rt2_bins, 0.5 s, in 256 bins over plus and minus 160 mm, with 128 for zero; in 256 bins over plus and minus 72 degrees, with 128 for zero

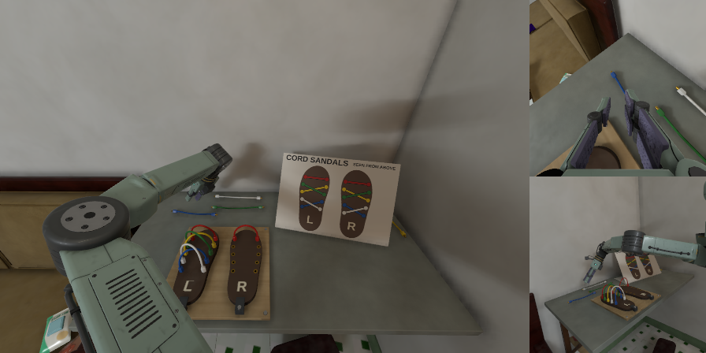R 828 328 129, 20 57 -80, 82 -55 -18, 23. Base. Camera 245 6 608, 84 6 -54, 7 -100 0

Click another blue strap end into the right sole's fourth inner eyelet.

0 142 176 92 109 87 179 206 128 128 128
